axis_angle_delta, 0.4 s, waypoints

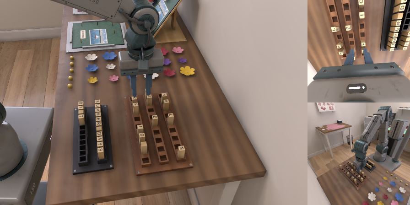R 468 121 90, 0 -1 -100, -98 -19 0, 28. Camera 495 -490 611, 1 73 -68, 100 1 3

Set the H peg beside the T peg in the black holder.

position: 6.3 2.8 -1.1; rotation: 0.44 -0.88 -0.19 0.4
